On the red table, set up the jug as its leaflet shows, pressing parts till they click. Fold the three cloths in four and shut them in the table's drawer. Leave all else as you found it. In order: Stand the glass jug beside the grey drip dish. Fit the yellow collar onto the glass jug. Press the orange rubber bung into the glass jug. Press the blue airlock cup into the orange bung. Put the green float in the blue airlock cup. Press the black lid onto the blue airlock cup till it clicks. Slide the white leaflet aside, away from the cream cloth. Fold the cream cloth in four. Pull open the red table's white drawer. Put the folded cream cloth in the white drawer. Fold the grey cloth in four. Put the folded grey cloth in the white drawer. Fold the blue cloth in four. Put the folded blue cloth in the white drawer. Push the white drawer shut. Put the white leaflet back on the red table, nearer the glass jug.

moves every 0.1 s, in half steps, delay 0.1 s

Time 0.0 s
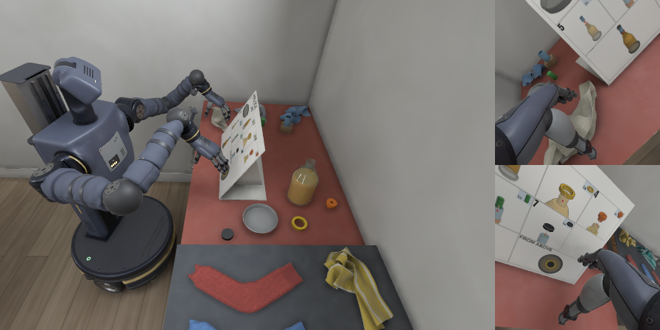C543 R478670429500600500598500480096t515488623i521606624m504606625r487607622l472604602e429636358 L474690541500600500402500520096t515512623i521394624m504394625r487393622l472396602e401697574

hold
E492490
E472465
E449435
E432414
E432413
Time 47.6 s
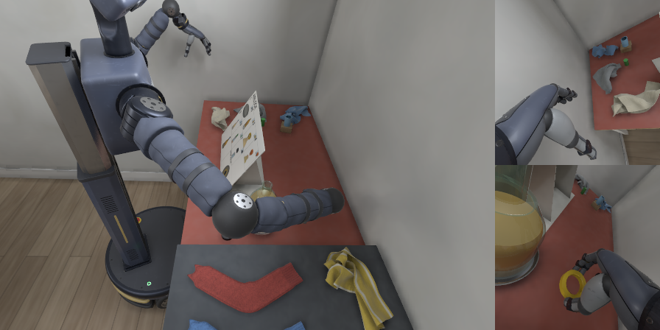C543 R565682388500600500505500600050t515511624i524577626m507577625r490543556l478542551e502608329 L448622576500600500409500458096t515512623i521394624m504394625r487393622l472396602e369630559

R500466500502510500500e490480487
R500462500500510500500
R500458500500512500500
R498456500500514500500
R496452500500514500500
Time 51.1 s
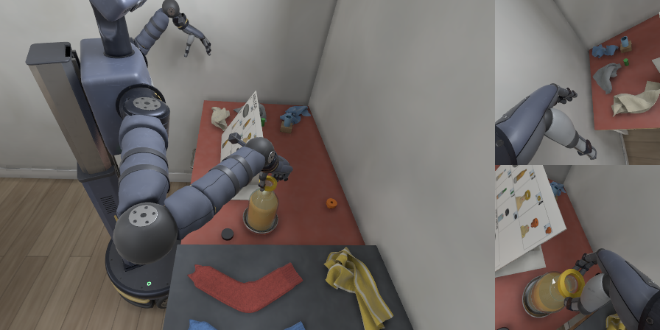C543 R529647390500600500568500574049t515512625i524577626m507576625r490543556l478542551e467592307 L448622576500600500409500458096t515512623i521394624m504394625r487393622l472396602e369630559

R500508500
R500508500
R500506500
R500504500
hold
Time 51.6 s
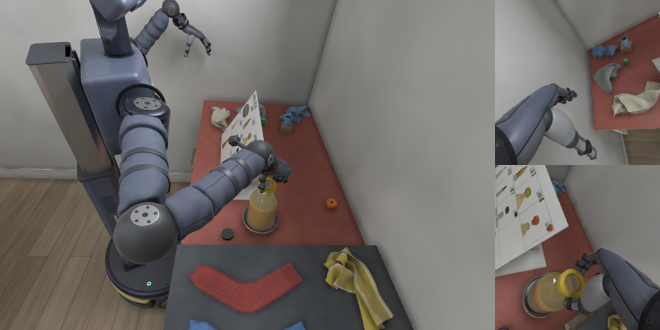C543 R529649390500600500568500574049t515512625i524577626m507576625r490543556l478542551e467592307 L448622576500600500409500458096t515512623i521394624m504394625r487393622l472396602e369630559

hold
hold
R500506500
R500514500
R500520500
R500520500
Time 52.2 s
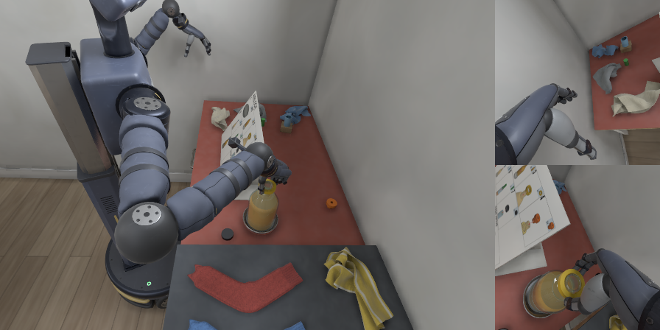C543 R529652390500600500568500574049t515512625i524577626m507576625r490543556l478542551e467592307 L448622576500600500409500458096t515512623i521394624m504394625r487393622l472396602e369630559

R500518500
R500516500
R500512500
R500508500
R500506500
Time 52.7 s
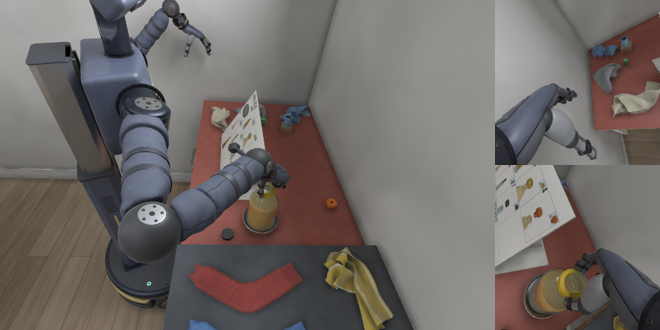C543 R529656390500600500568500574049t515512625i524577626m507576625r490543556l478542551e468592307 L448622576500600500409500458096t515512623i521394624m504394625r487393622l472396602e369630559

R498506500
R498506500
R500506500
hold
hold
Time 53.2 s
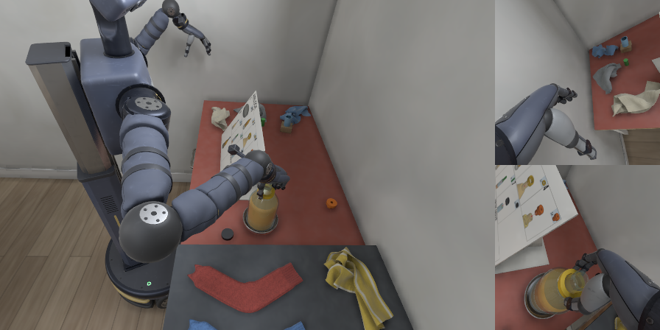C543 R529657390500600500568500574049t515512625i524577626m507576625r490543556l478542551e468592308 L448622576500600500409500458096t515512623i521394624m504394625r487393622l472396602e369630559

R500502498
R500504498
R500506500
R500508500500500500500
hold
R500510498
R500510500
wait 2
Rt502514498i499492498m500496499
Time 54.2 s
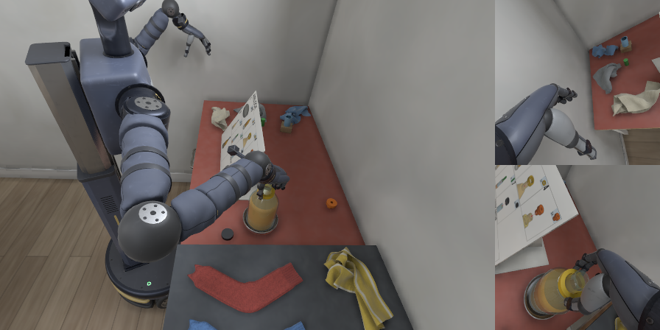C543 R529658390501600501568499574049t515512625i524577626m507575625r490543556l478542551e468592308 L447622576500600500409500458096t515512623i521394624m504394625r487393622l472396602e369630559

R500508500t501505500i500497500m500498500
R500506500t500499500i500501500m500501500
Rt500498500i500502500m500502500
R500502500t500497500i500503500m500504500
R500498498t500496500i500504500m500504500
R500496498t500490500i500513500m500513500r500498503l501498504
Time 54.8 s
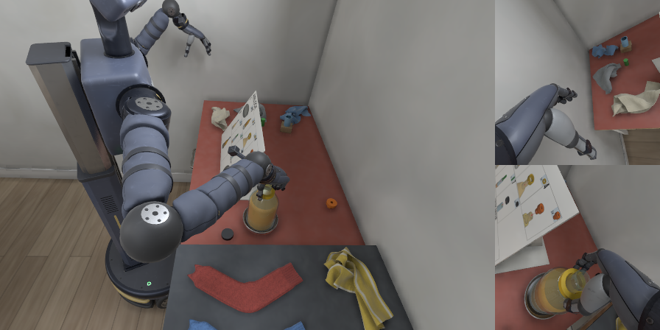C543 R529658390500600501568500574056t515508624i524580625m507579625r490543556l478542551e469592308 L448622576500600500409500458096t515512623i521394624m504394625r487393622l472396602e369630559

R500492500t500490500i500515500m500515500r500499503l500499503
R500476500t500493500i500511500m500512500r500498506l501498506
R500460500t500498500r500499503
R500452500l500500503
R500450500r500500502l500500502
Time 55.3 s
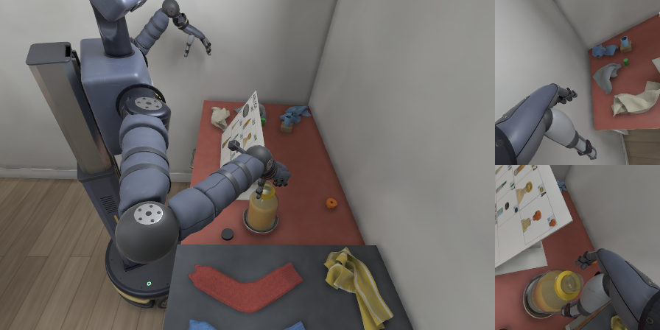C543 R529652390500600501568500574081t515498624i524595626m507594625r490541562l479539557e467592307 L448622576500600500409500458096t515512623i521394624m504394625r487393622l472396602e369630559

R500450500
R500454500r500500502
R500472500r500500502l501500501
R500490500r500500502
hold
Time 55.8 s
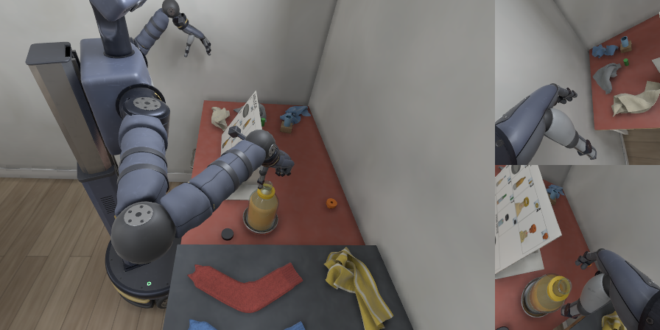C543 R529641390500600500568500574081t515499625i524595626m507594625r490541564l479539559e466592307 L448622576500600500409500458096t515512623i521394624m504394625r487393622l472396602e369630559

Rr500499501
R502500502t500504500i499497500m500496500
R514496502i499496500m500495500
R528492503t500504500i500496500
R541492505t500503500i500496500
R545490505498498500500t500504500i500499500m500498500
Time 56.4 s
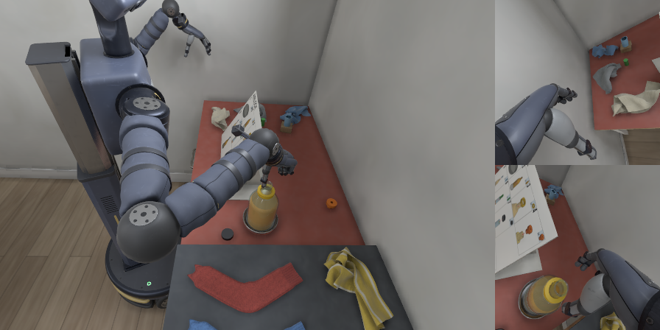C543 R532640390500600501568500574073t515503625i523592626m507590625r490540566l479539559e469592308 L448622576500600500409500458096t515512623i521394624m504394625r487393622l472396602e369630559

R547490507t500501500i500499500m500499500
R551488506t500505500i500498500m500497500
R555490508t500499500i500499500m500501500
R557492510502498500500m500501500
R560494511
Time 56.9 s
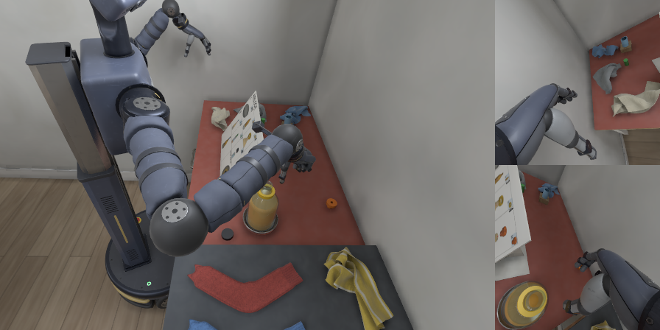C543 R546638392500600500567500574066t515507625i524589626m507588625r490540566l479539559e480594312 L448622576500600500409500458096t515512623i521394624m504394625r487393622l472396602e369630559

R564498515500498498500
R566502517
R567506519
R567510523500498500500e553506538
R567516525e551502541
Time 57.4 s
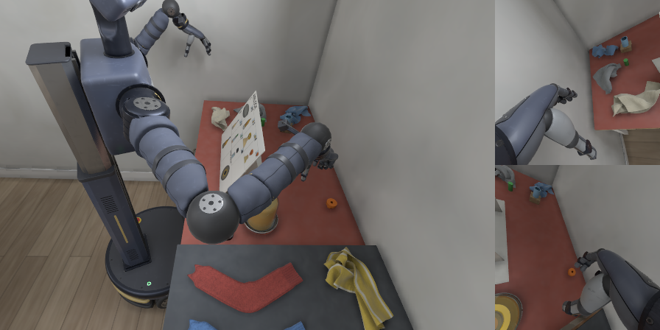C543 R563638396500600500566500575069t515505625i524589626m507589625r490540566l479539559e493597320 L448622576500600500409500458096t515512623i521394624m504394625r487393622l472396602e369630559

R567522525500498498500
R565528527
R561534527
R559540526500498498500
R555546524
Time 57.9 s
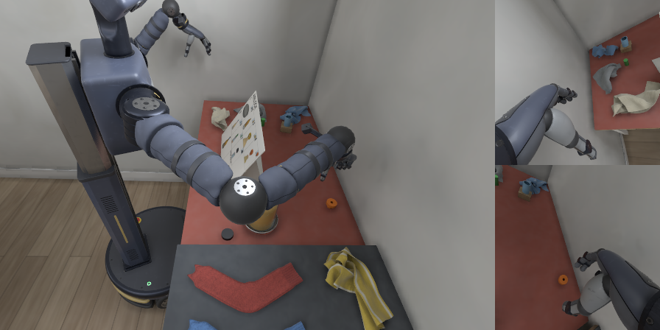C543 R581644403499600500565500576069t515505625i524589626m507589625r490540566l479539559e507600333 L448622576500600500409500458096t515512623i521394624m504394625r487393622l472396602e369630559

R551550522
R545554521500498500500
R538556518
R534558514
R527560511500500498500
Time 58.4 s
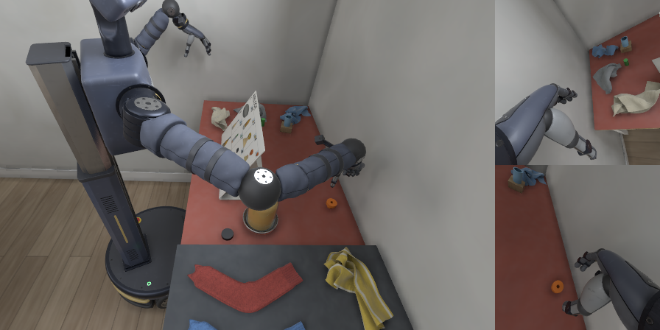C543 R594658409499600500563501578069t515505625i524589626m507589625r490540566l479539559e515606346 L448622576500600500409500458096t515512623i521394624m504394625r487393622l472396602e369630559

R521560510500498498500
R517558508
R513556505
R506554503e504518520
R504550502500498498500
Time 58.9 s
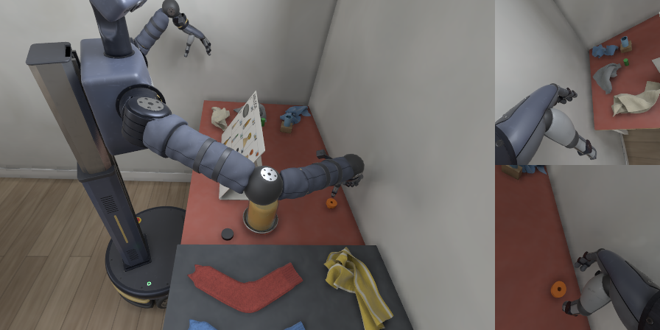C543 R600674411499600500562500578069t515505625i524589626m507589625r490540566l479539559e518614355 L448622576500600500409500458096t515512623i521394624m504394625r487393622l472396602e369630559

R502544500
R498540500
R498534498500500500500
R500520500
hold
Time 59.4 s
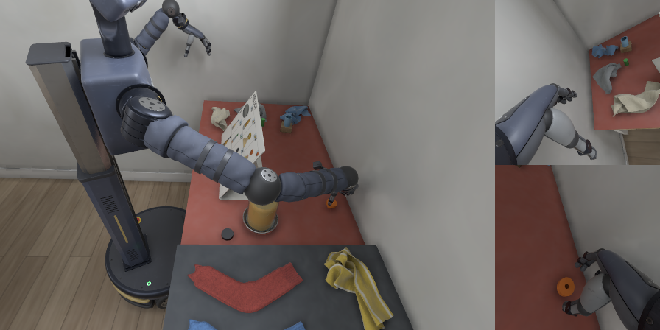C543 R601686412500600500561500579069t515505625i524589626m507589625r490540566l479539559e518619359 L448622576500600500409500458096t515512623i521394624m504394625r487393622l472396602e369630559

hold
hold
R500510498
R500520498
R500524500
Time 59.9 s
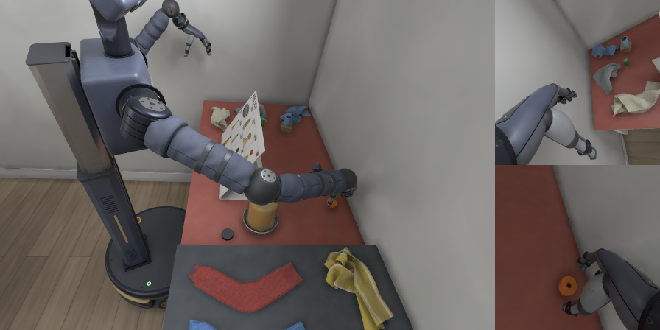C543 R601689412500600500561500579069t515505625i524589626m507589625r490540566l479539559e518620359 L448622576500600500409500458096t515512623i521394624m504394625r487393622l472396602e369630559

R502524500
R500524500
R500522500
R500514500
R500506500
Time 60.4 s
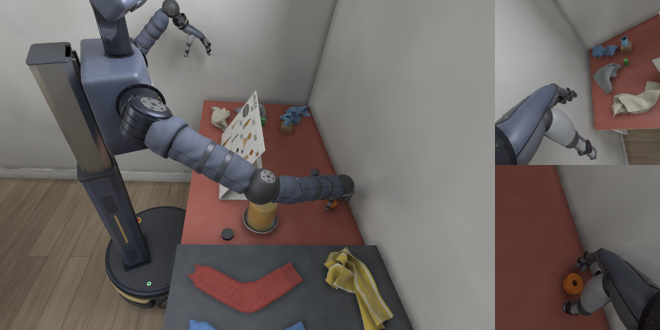C543 R601695411500600500561500579069t515505625i524589626m507589625r490540566l479539559e518623362 L448622576500600500409500458096t515512623i521394624m504394625r487393622l472396602e369630559

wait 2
Rt500504500i500496500m500495500
hold
Rt500504500i500496500m500495500
Rt500504500i500496500m500495500
Rt500504500i500496500m500495500
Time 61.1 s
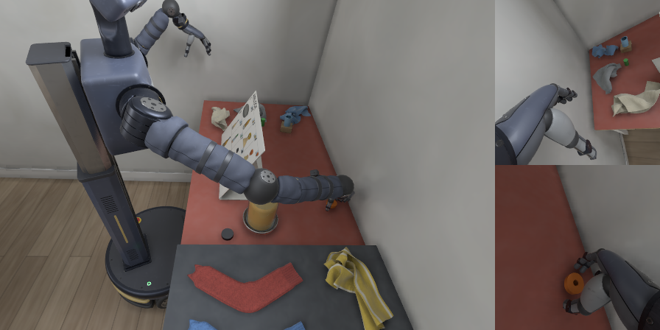C543 R601695412500600500561500579061t515508625i524585626m506584625r490540566l479539559e518624363 L448622576500600500409500458096t515512623i521394624m504394625r487393622l472396602e369630559

Rt500504500i500496500m500495500
Rt500504500i500495500m500495500
Rt500504500i500495500m500495500
Rt500504500i500495500m500495500
Rt500504500i500494500m500495500
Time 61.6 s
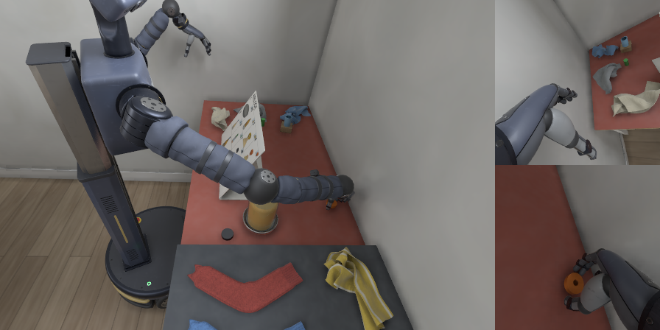C543 R601695412500600500561500579048t515514625i524578626m506576625r490540566l479539559e518623363 L448622576500600500409500458096t515512623i521394624m504394625r487393622l472396602e369630559

Rt500504500i500494500m500495500
Rt500505500i500494500m500495500
Rt500505500i500494500m500495500
Rt500500499i500497500m499500500
Rt501513497i499493498m500495498r500500499l500500499
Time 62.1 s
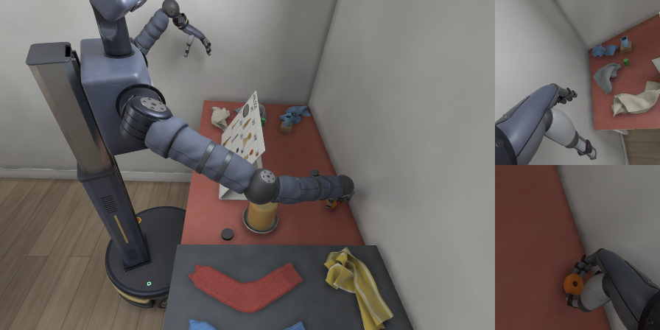C543 R601695412500600500561500579036t515519625i524570626m506570625r490540566l479539559e518623363 L448622576500600500409500458096t515512623i521394624m504394625r487393622l472396602e369630559

Rt502527493i499488496m500489495r500500497l500500498
Rt503536488i498483494m500484493l500500497
Rm499485494r500500497
Ri497482494m499484494r500500497l501501498
Rt504532489r500500497l501501498
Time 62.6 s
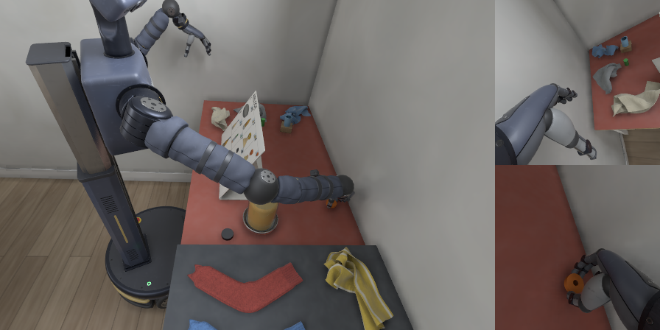C543 R601695411500600500561500579029t515524623i524568625m506568624r490540563l479539557e518624363 L448622576500600500409500458096t515512623i521394624m504394625r487393622l472396602e369630559

Rr500500497l501501498
hold
Rr500501497l500500498
R500496500
R500488500
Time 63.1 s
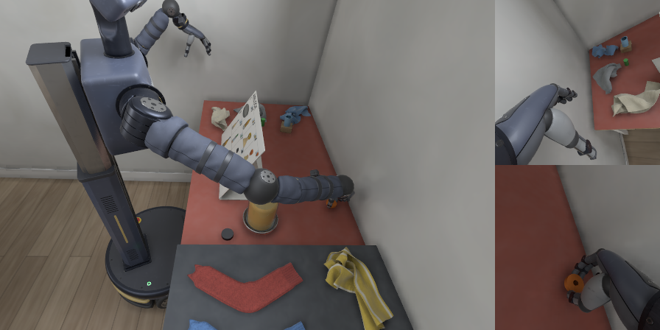C543 R601695412500600500561500579027t515524624i523567625m506566624r490540558l479540553e518624363 L448622576500600500409500458096t515512623i521394624m504394625r487393622l472396602e369630559

R500482500r499501499l500501498
R500482500
R500478498
R500470500i499483495r500502499
R498462500
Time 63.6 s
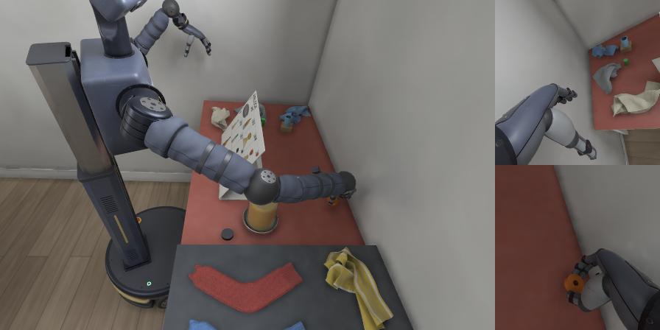C543 R601690411500600500561500579027t515524624i523567625m506566624r490541557l478541551e518622361 L448622576500600500409500458096t515512623i521394624m504394625r487393622l472396602e369630559

R496456502e502472482
R494452501
R492446501500502500500
R490446497
R487444495t503529490i497485495m499487495l500501500
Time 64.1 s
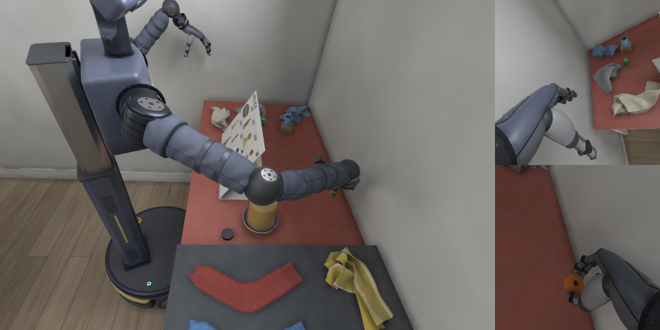C543 R599677412500600500562500578027t515524624i524566625m506566624r490543556l478541551e518615355 L448622576500600500409500458096t515512623i521394624m504394625r487393622l472396602e369630559

R481442492t503522494i498489497m499490497
R475440489500502500500
R468442485m500490497
R462442484502502502500t502526492i498486496m500489496
R456444481t502530490i498485495m500487495e475468453
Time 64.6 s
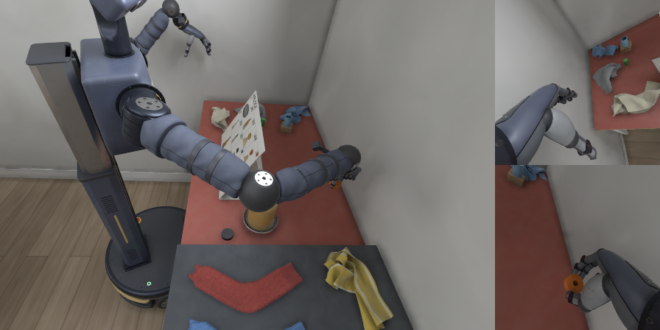C543 R593662409501600500563500578029t516523624i524567625m505567625r490543556l478542551e515608345 L448622576500600500409500458096t515512623i521394624m504394625r487393622l472396602e369630559

R451446479500502500500t503533488i497483494m500485494
R447448476
R443450474500502502500
R439454477t502532488
R437458477
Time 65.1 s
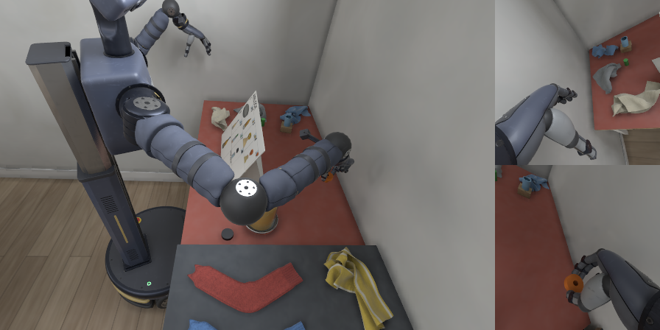C543 R579647403500600500565499576027t516524624i523567625m505566625r490543556l478542551e506601332 L448622576500600500409500458096t515512623i521394624m504394625r487393622l472396602e369630559

R435462477500502500500
R435466477
R433470479500502502500
R433476481
R434484483
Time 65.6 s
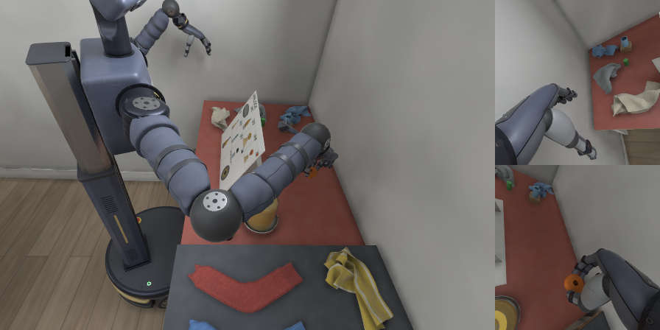C543 R561638397501600500566499575027t516524624i523567625m506566625r490543556l478542551e493597320 L448622576500600500409500458096t515512623i521394624m504394625r487393622l472396602e369630559

R434488483
R436494485500502502500
R438500489t501531489
R441506491
R445510490t501528491i499485495m500487495
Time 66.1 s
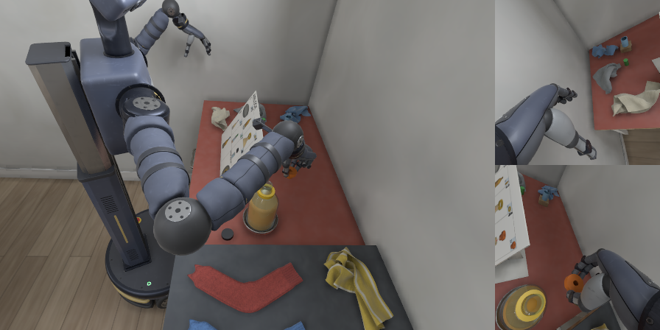C543 R543636393500600500567500575027t515524624i523567625m506566625r490543556l478542551e480594312 L448622576500600500409500458096t515512623i521394624m504394625r487393622l472396602e369630559

R449512492500502500500t500521494i499488497m500490497e460498482
R453514493e462500486
R459516493t501522494m500490496
R465518492
R475514497500500502500
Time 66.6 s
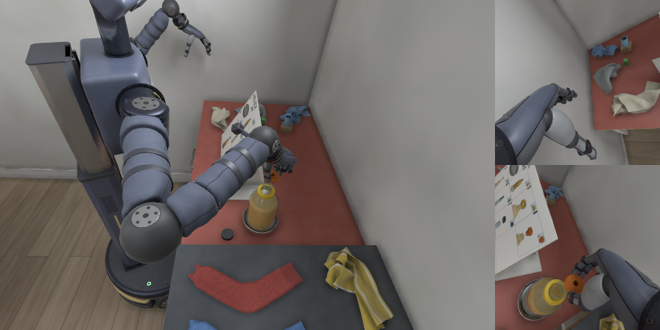C543 R530640391501600500567499574029t514523624i524567625m506567625r490543556l478542551e469593308 L448622576500600500409500458096t515512623i521394624m504394625r487393622l472396602e369630559

R488506499
hold
hold
hold
R502502500
R502504500t503525493i498488496
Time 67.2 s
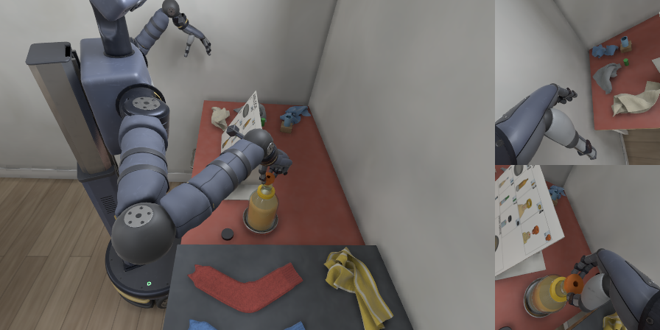C543 R528642390500600500567500574032t514521624i524568626m506568625r490543556l478542551e466592307 L448622576500600500409500458096t515512623i521394624m504394625r487393622l472396602e369630559

R502504500
R502504500
R500506500
R500506500
R500506500
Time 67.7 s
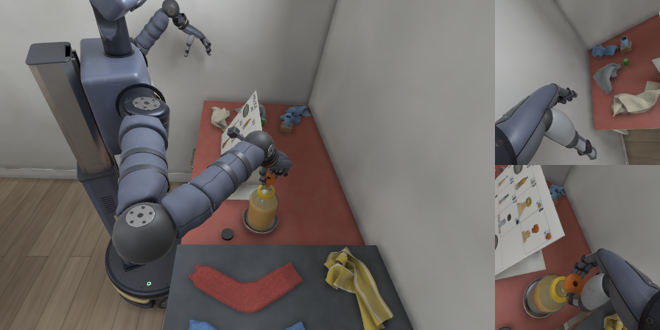C543 R528643390500600500567500574032t514521624i524568625m506568625r490543556l478542551e466592307 L448622576500600500409500458096t515512623i521394624m504394625r487393622l472396602e369630559

R500506500
R500506500
R498506500
R500506500
R500506500
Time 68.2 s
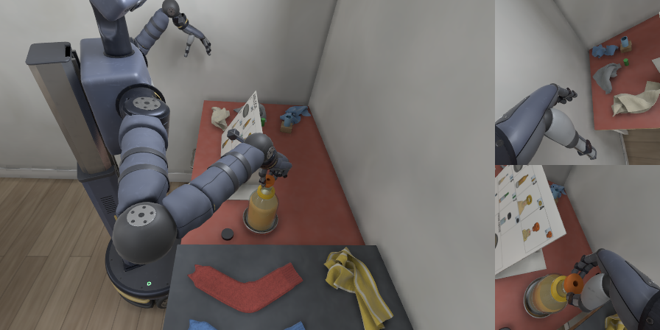C543 R528645390500600500567500574032t514521624i524568625m506568625r490543556l478542551e466592307 L448622576500600500409500458096t515512623i521394624m504394625r487393622l472396602e369630559

R500506500
R500506500t503526493
R500506500
R500506500
hold
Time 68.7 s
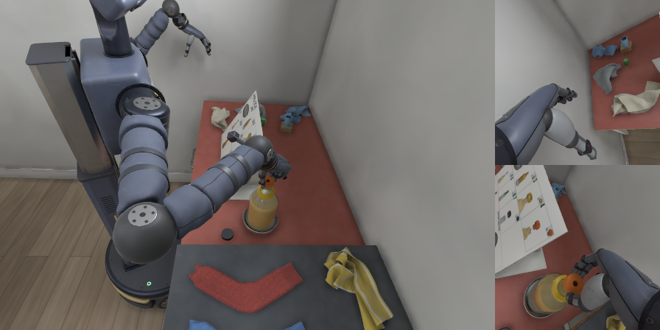C543 R528646390500600500567500574032t515521624i524568625m506568625r490543556l478542551e467592307 L448622576500600500409500458096t515512623i521394624m504394625r487393622l472396602e370630559

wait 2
R500502500t503531490i497484495m500486494
R500504500t504533489i497483495m500485494
R500506500
R500506500t503533489
R500506500t503535488i498481494m500484494
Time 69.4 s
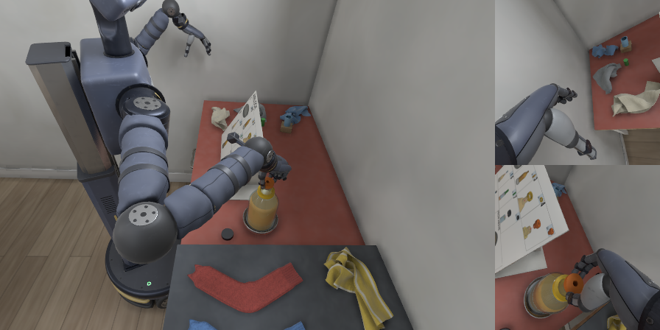C543 R528647390500600500567500574032t516521624i524569625m505568625r490543556l478542551e467592307 L448622576500600500409500458096t515512623i521394624m504394625r487393622l472396602e369630559

R500508500t503539485i497479493m500482493
Rt504543482i497477492m500480491
Rt504545481i496476492
hold
Ri496476491
hold
R500510500
hold
R500512500
R500514500
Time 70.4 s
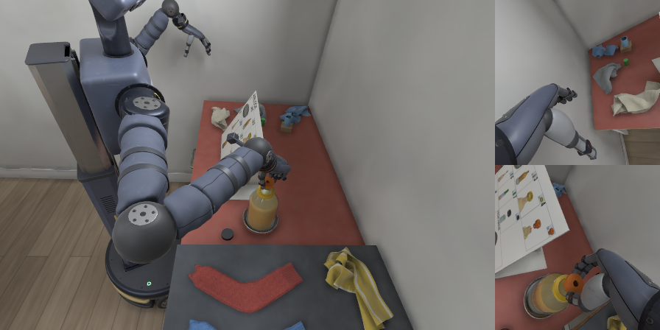C543 R528648391500600501567499574031t515521624i523568625m505567625r490543556l478542551e467592307 L447622576500600500409500458096t515512623i521394624m504394625r487393622l472396602e369630559

R500516498
R500518498 L502500500
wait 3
R500514498
R500510498
R500508498
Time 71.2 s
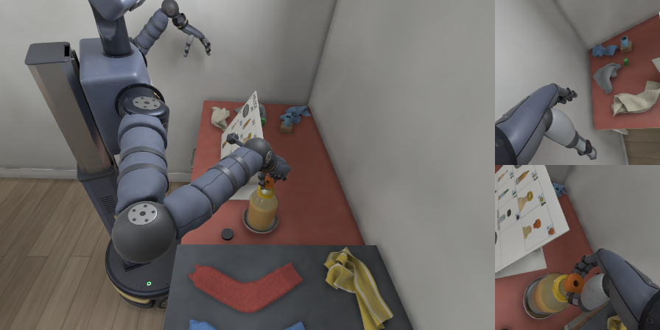C543 R528648391501600501567499574031t515521624i523568625m505567624r490543556l478542551e467592307 L447622576500600500409500458096t515512623i521394624m504394625r487393622l472396602e369630559

R500504498
R500502498
R500500498
R500496498
R500494500t504542483i498478493m500481492
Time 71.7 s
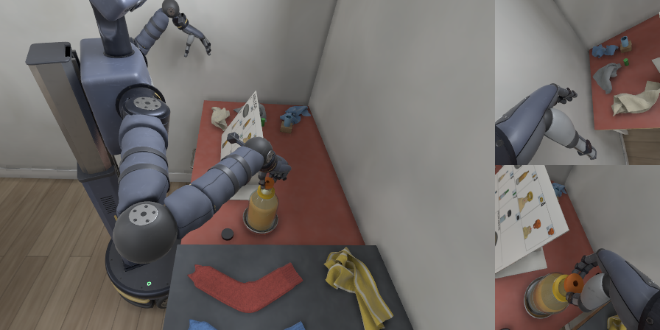C543 R528647390500600500567500574031t516521625i523568625m505567625r490543556l478542551e467592307 L448622576500600500409500458096t515512623i521394624m504394625r487393622l472396602e369630559

R500494500t503535487i499482494m500485494
Rt503533489i499483495m500486495
Rm500485494
Ri497483495
hold
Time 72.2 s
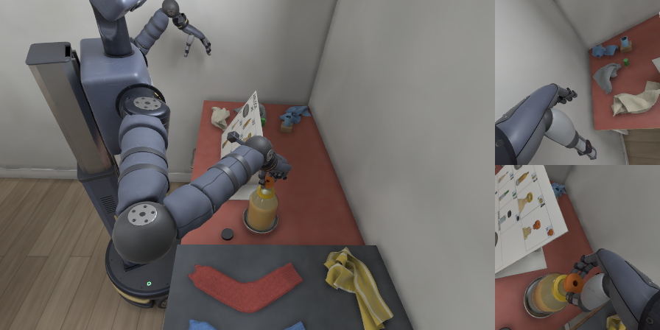C543 R528647390500600500567500574031t516521624i525568625m505568625r490543556l478542551e466592307 L448622576500600500409500458096t515512623i521394624m504394625r487393622l472396602e369630559

R500494500
R500488500
R500486500
R500488500
R500488500
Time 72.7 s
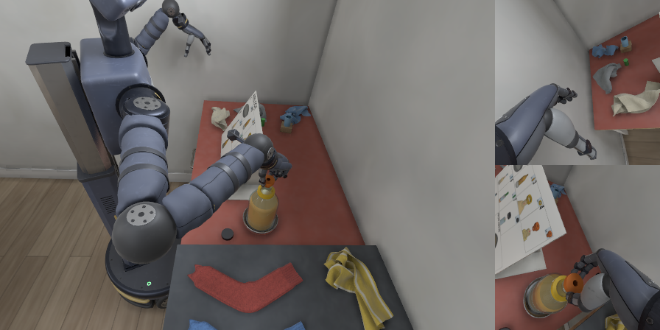C543 R528645390500600500567500574031t516521624i525568626m505568625r490543556l478542551e466592307 L448622576500600500409500458096t515512623i521394624m504394625r487393622l472396602e369630559

R500488500
hold
hold
R500504500
R500510500
